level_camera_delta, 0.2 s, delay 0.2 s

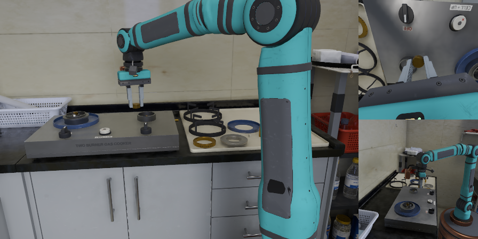R -163 253 1001, 0 100 0, -93 0 -36, 29. Camera 402, 0 30 95, 100 2 0

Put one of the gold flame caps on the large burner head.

R364497518500500501490
